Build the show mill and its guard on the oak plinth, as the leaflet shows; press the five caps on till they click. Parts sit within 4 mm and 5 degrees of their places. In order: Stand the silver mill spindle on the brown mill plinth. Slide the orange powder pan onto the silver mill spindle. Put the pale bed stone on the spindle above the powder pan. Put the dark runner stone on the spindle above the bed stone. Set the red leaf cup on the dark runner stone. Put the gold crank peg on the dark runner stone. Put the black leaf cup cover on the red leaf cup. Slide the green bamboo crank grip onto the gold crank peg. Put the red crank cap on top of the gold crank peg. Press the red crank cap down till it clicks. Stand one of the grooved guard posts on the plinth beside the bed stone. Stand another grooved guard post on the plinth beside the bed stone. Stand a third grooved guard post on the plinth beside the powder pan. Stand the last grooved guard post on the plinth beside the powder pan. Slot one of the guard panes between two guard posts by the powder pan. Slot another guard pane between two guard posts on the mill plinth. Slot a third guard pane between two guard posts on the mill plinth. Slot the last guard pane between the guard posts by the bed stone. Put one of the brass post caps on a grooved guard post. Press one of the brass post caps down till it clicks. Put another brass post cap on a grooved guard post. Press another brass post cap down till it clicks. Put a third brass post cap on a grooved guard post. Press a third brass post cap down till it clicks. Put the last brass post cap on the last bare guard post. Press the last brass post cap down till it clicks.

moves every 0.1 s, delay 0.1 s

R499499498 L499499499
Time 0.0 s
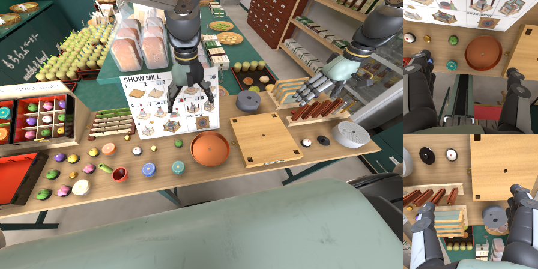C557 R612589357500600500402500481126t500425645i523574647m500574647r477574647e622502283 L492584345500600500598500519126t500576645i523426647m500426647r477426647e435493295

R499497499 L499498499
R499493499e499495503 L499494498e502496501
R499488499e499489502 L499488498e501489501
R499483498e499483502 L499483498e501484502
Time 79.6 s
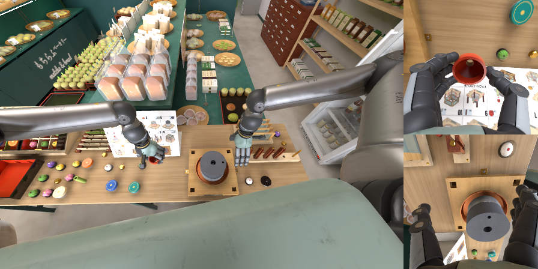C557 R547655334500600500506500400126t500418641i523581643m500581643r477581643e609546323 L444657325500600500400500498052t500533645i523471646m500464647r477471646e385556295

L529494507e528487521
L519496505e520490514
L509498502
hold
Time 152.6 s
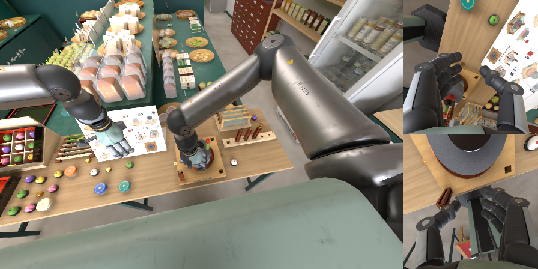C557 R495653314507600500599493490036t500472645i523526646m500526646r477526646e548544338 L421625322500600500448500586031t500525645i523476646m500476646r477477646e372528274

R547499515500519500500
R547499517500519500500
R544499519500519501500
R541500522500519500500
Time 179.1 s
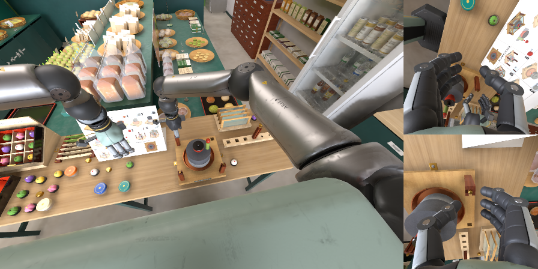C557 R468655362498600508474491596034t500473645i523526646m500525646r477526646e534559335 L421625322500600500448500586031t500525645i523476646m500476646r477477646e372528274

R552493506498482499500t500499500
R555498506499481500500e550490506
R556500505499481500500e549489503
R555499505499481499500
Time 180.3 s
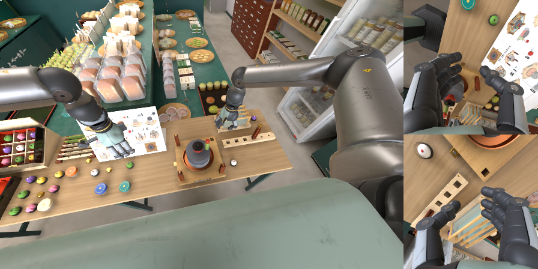C557 R537654371495600503411494544035t500473645i523526646m500526646r477526646e593548332 L421627322500600500448500586031t500525645i523476646m500476646r477477646e371528274

R555501506500480500500
R554501506500481501500e523495485
R554502506500481501500
R552503505500481500500
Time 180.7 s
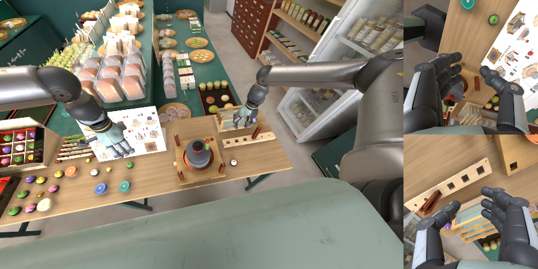C557 R561654374493600501402493516035t500473645i523526646m500526646r477526646e607546324 L421626322500600500448500586031t500525645i523476646m500476646r477477646e371528274

R548504505500482500500e516506489
R542505504500484501500e512510491
R535505503500487501500e509508494
R528505502501490500500e504507496
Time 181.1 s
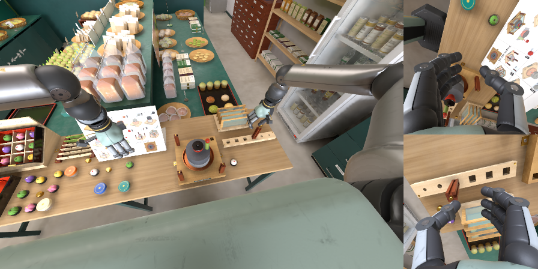C557 R582656376491600499401491491035t500473645i523526646m500526646r477526646e615548318 L421625322500600500448500586031t500525645i523476646m500476646r477477646e371528274

R521504502501493499500e503507499
R513503500500495500500
R506501499500497500500
hold
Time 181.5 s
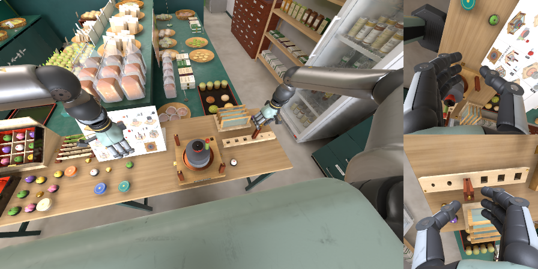C557 R590658377491600498402491481035t500473645i523526646m500526646r477526646e617550316 L421625322500600500448500586031t500525645i523476646m500476646r477477646e371528274

hold
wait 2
R499499499
R497499499
hold
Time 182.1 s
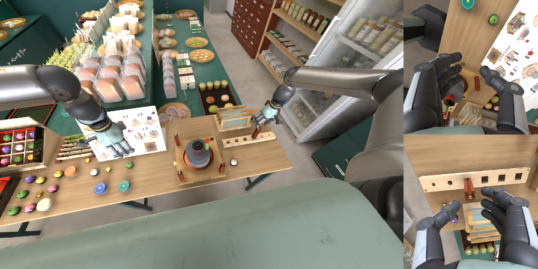C557 R590658378491600499402491481035t500473645i523526646m500526646r477526646e617550316 L421625322500600500448500586031t500525645i523476646m500476646r477477646e371528274

R499499498
hold
hold
R500507498
R501515497
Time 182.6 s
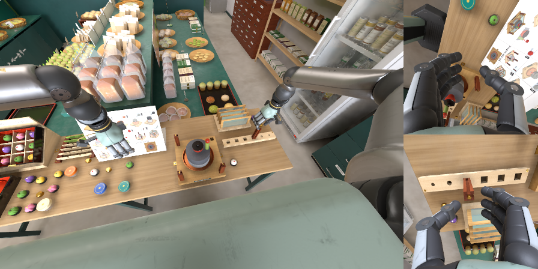C557 R589659377491600499402491481035t500473645i523526646m500526646r477526646e617550316 L421625322500600500448500586031t500525645i523476646m500476646r477477646e371528274

R501518497
R500516499t500501500i500499500m500499500r500499500
R499514499t500504500i500495500m500495500r500495500
R499511499t500508500i500492500m500492500r500492500
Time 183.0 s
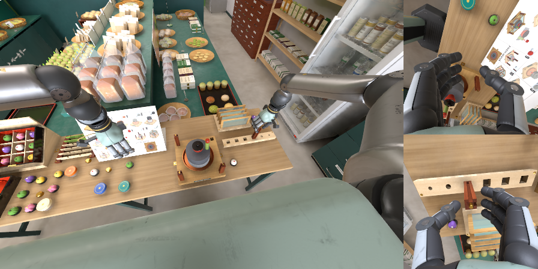C557 R590667377491600498402491481035t500473645i523526646m500525646r477526646e616554317 L421625322500600500448500586031t500525645i523476646m500476646r477477646e371528274

R500506499t500511500i500489500m500489500r500489500
Rt500501500i500499500m500499500r500499500
Rt500504499i500498499m500498499r500498499
Rt500499500i500498500m500500499r500499500
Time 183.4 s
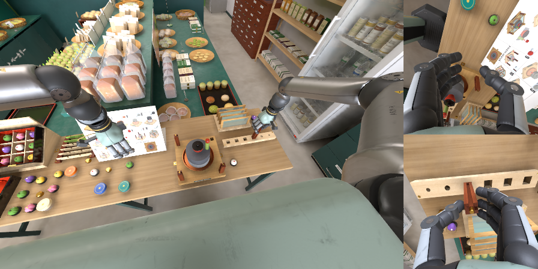C557 R590669377491600499402491481021t500480645i523518647m500518647r477518646e615556318 L421625322500600500448500586031t500525645i523476646m500476646r477477646e371528274

Ri500496500m500500501r500496500
Rm500501501
Ri500497500r500496500
Rt500503500i500499500m500498500r500499500
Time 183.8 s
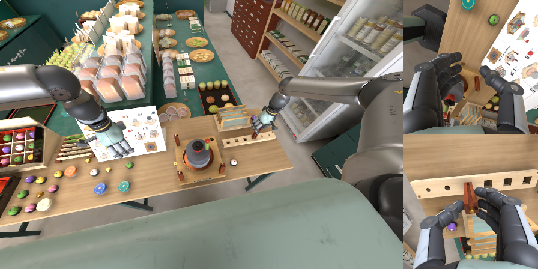C557 R590669377491600499402491481022t500480645i523515646m500519647r477516646e615556318 L421625322500600500448500586031t500525645i523476646m500476646r477477646e371528274

Rt500501500
Rt500504500i500499500m500495499r500499500
Rt500501500i500500501m500499499r500501500
Rt500504499i500498500m500497499r500499500
Rt500506498i500497499m500496499r500498499
Rr500497499
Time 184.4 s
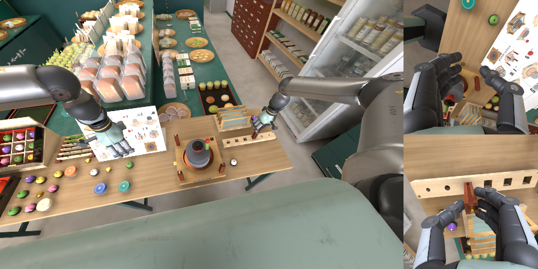C557 R590669377491600499402491481019t500481645i523514647m500518647r477515646e615556318 L421625322500600500448500586031t500525645i523476646m500476646r477477646e371528274

Ri500497499m500495499r500497499
hold
Rm500493498
Rr500499500
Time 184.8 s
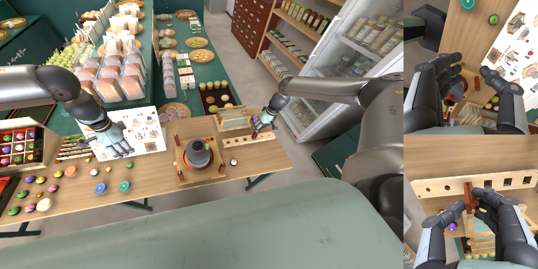C557 R590669377491600499402491481018t500483644i523510646m500518647r477512645e615556318 L421625322500600500448500586031t500525645i523476646m500476646r477477646e371528274

R500497498
R500487498
R499475499
R496466499
R489465498e500483500 Le502500502
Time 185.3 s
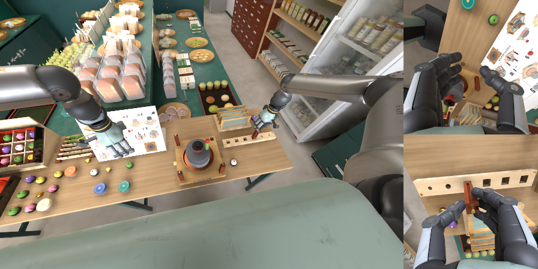C557 R590664377491600499402491481017t500483644i523510646m500518647r477511645e616553317 L421625322500600500448500586031t500525645i523476646m500476646r477477646e371528274

R476473497
R463483497
R453491497
R448495497
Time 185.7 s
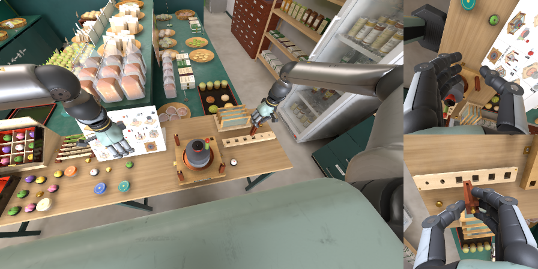C557 R580653377491600499402491481017t500483644i523510646m500518647r477511645e616548317 L421625322500600500448500586031t500525645i523476646m500476646r477477646e371527274

R447496496e475498519
R448496495
R446497495
R447499495
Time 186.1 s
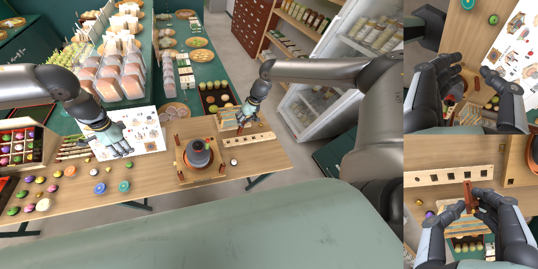C557 R557651375492600499402491481017t500483644i523510646m500518647r477511645e606546324 L421625322500600500448500586031t500525645i523476646m500476646r477477646e371527274

R449501495500499500500
R450504496e464503518
R456507497
R463509497
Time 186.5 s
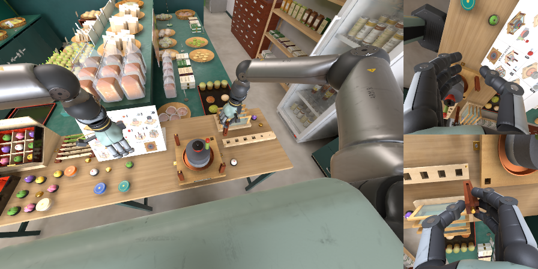C557 R535652374492600498402492480017t500483644i523510646m500518647r477511645e593548332 L421625322500600500448500586031t500525645i523476646m500476646r477477646e371527274

R472510497
R478509497
R486507498
R491505498
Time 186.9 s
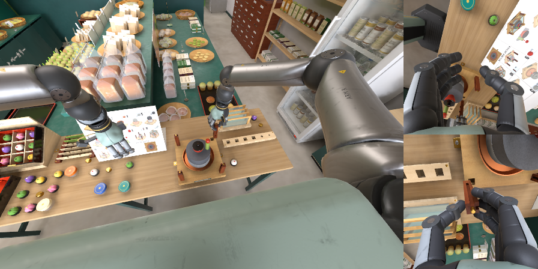C557 R521657373492600498402492480017t500483644i523510646m500518647r477511645e582552336 L421625322500600500448500586031t500525645i523476646m500476646r477477646e372527274

R496502499
hold
hold
hold
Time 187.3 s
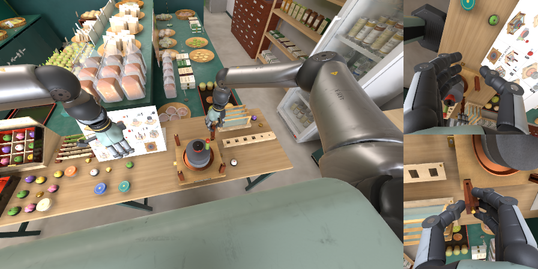C557 R519658373492600498402492480017t500483644i523510646m500518647r477511645e580553337 L421625322500600500448500586031t500525645i523476646m500476646r477477646e372527274

hold
hold
R502499499
hold
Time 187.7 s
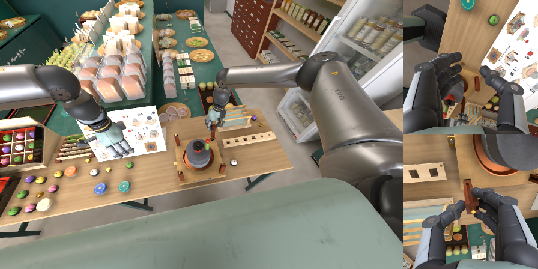C557 R519658373492600498402492480017t500483644i523510646m500518647r477511645e580553336 L421625322500600500448500586031t500525645i523476646m500476646r477477646e372527274

hold
R501499499
hold
hold
R500501498500501500500
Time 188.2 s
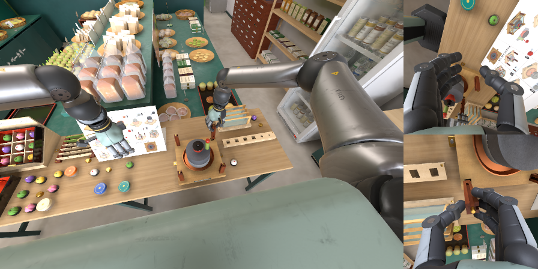C557 R519658373492600498402491480017t500483644i523510646m500518647r477511645e580553336 L421625322500600500448500586031t500525645i523476646m500476646r477477646e372527274

R499503498500502500500
R498504498500503500500
R498505498
R500504499500501500500
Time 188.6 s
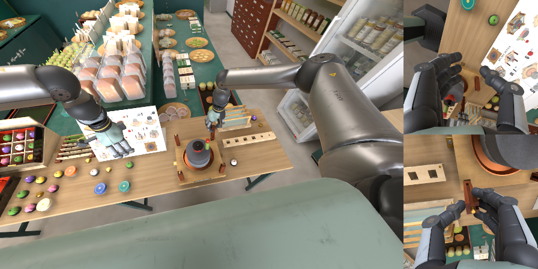C557 R518660373492600498402492483017t500483644i523510646m500518647r477511645e580554337 L421625322500600500448500586031t500525645i523476646m500476646r477477646e372527274

R501503499
R501503499
R501503499
R501504499
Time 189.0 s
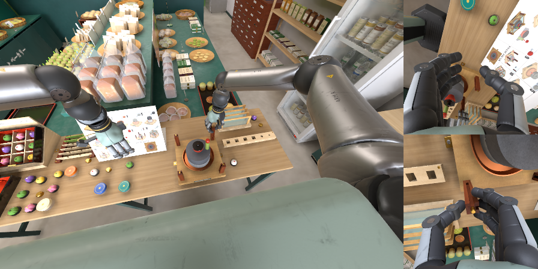C557 R518662373492600498402492484017t500483644i523510646m500518647r477511645e579556337 L421625322500600500448500586031t500525645i523476646m500476646r477477646e372527274

R501505499
R502505499
R502504499
R502504499
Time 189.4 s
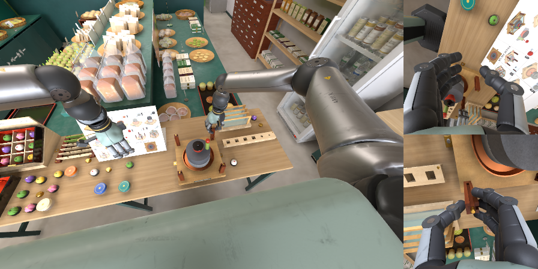C557 R519664373492600498402492484017t500483644i523510646m500518647r477511645e579557337 L421625322500600500448500586031t500525645i523476646m500476646r477477646e372527274

R502504499
R501505499
R501505499
R502505498
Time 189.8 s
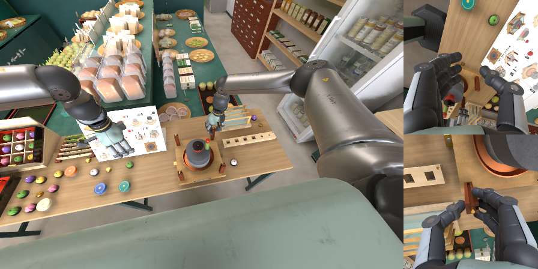C557 R519667373492600498402492484017t500483644i523510646m500518647r477511645e578558337 L421625322500600500448500586031t500525645i523476646m500476646r477477646e372527274

R502504498
R501503499
R500501499
hold
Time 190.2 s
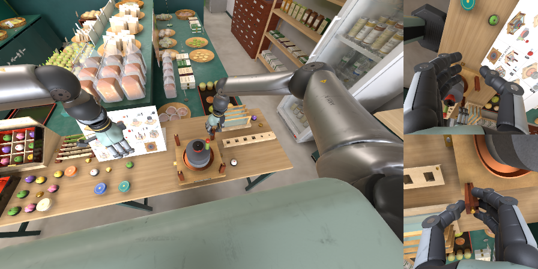C557 R519669373492600498402492484017t500483644i523510646m500518647r477511645e578560336 L421625322500600500448500586031t500525645i523476646m500476646r477477646e372527274

R501500499
hold
Rt500504499
Rt500502500m500497499
Rt500499500m500500501
Ri500501500m500501500r500501500
Rt500499500
Rt500499500i500502500m500501499r500502500
Rt500498500i500503500m500502500r500503500
Rt500494500i500507500m500506500r500507500
Rt500493500i500511501m500505500r500510501
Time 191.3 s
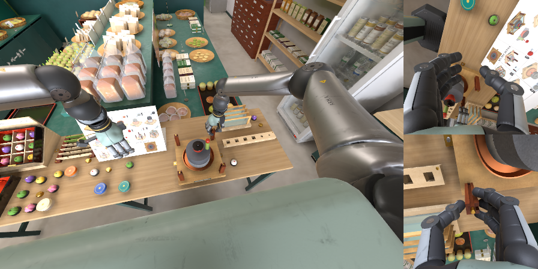C557 R519669373492600498402492484022t500481645i523512646m500520647r477513645e578560336 L421625322500600500448500586031t500525645i523476646m500476646r477477646e372527274

Rt500495500m500503499
Rr500506501
hold
Ri500502500
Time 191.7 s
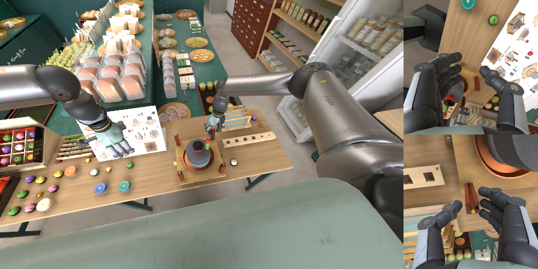C557 R519669373492600498402492484031t500476645i523522646m500524646r477522646e578560337 L421625322500600500448500586031t500525645i523476646m500476646r477477646e372527274

R501491499
R501479499i500500501e501486501
R503470499501499500500t500503500i500496500m500497500r500497500
R507467499501498500500t500504500i500495500m500496500r500496500
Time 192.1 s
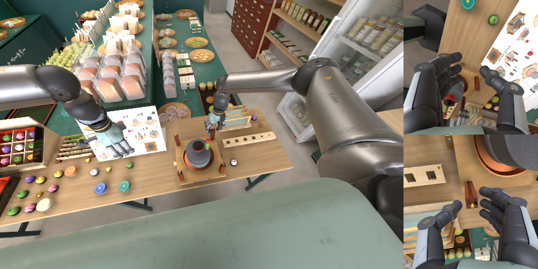C557 R519663373492600499402492483031t500475645i523523647m500524646r477523646e579557336 L421625322500600500448500586031t500525645i523476646m500476646r477477646e372527274

R516473500500493500500i500494499m500496500r500495500
R529484502500486499500t500504500i500495500m500496500r500495500
R541494503501481499500t500504500m500496500
R549498504502478499500t500501500i500501500m500499500r500501500
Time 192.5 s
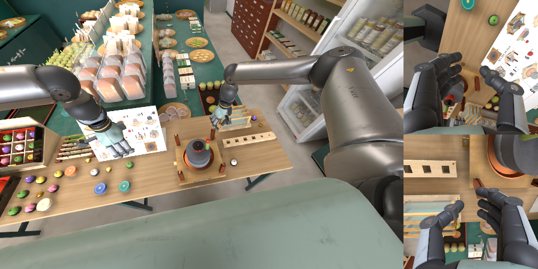C557 R529654374493600499405493469022t500479645i523517646m500520646r477518646e586550335 L421625322500600500448500586031t500525645i523476646m500476646r477477646e372527274

R553500503502475498500t500503500i500499500m500499500r500499500e525491489
R553500504502474498500t500501500m500499500e523489489
R553499504501475498500i500499500m500500501r500499500e521491489
R553500504501475498500t500504499i500497500m500498500r500498500e519495489
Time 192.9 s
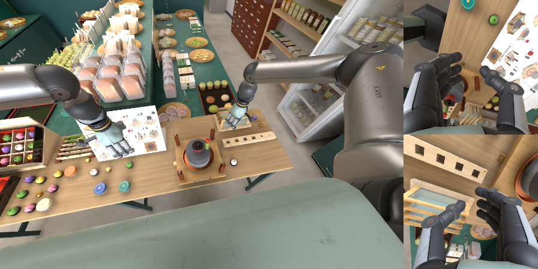C557 R551654376495600499423496436018t500482645i523516647m500518646r477517646e598546329 L421625322500600500448500586031t500525645i523476646m500476646r477477646e371528274

R552502504501475498500t500501500i500499500m500499500r500499500e521503488
R552501504501475498500e522508487
R549502503501476498500t500499501i500501500m500499500e519507488
R544502502501478498500e514506490
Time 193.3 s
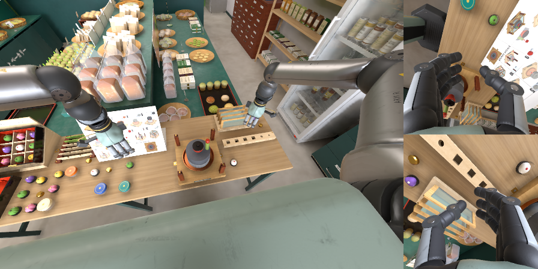C557 R574655378498600500452499412016t500483644i523515647m500517647r477516646e608546323 L421626322500600500448500586031t500525645i523476646m500476646r477477646e371528274

R535500502500483499500m500499500e510506493
R523499501500489499500e504504497
R512499500500493499500e500502500
R503499500
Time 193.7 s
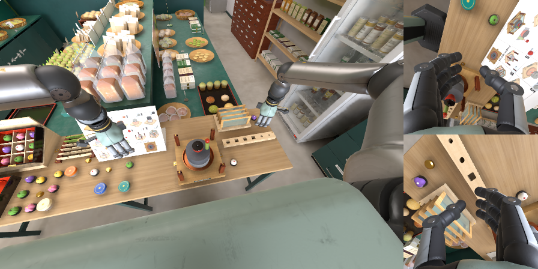C557 R588655380499600500473500404016t500482645i523516647m500516647r477516646e614548319 L421625322500600500448500586031t500525645i523476646m500476646r477477646e371528274

hold
hold
R500499498
hold
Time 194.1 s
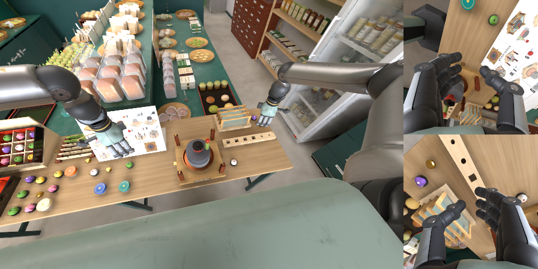C557 R588655380500600500474500403016t500482645i523516647m500516647r477516646e614548319 L421625322500600500448500586031t500525645i523476646m500476646r477477646e371527274

hold
R499499498
hold
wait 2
B501497505
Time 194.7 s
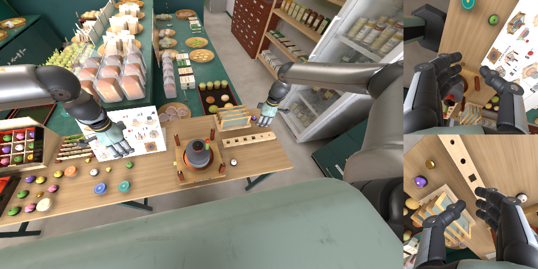C557 R588655379500600500474500403016t500482645i523516647m500516647r477516646e614548319 L421625322500600500448500586031t500525645i523476646m500476646r477477646e371527274

B505490518
B511481535
B515473549
B518468559
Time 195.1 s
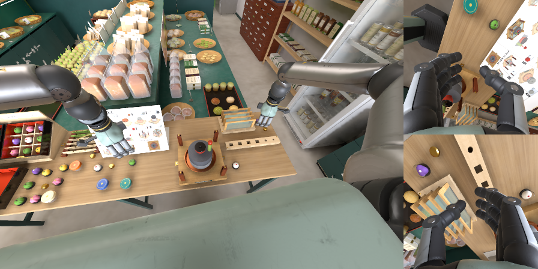C557 R588655380500600500474500403016t500482645i523516647m500516647r477516646e615548317 L421625323500600500448500586031t500525645i523476646m500476646r477477646e372528277

B520466564
B521466563
B518469558
B515475549
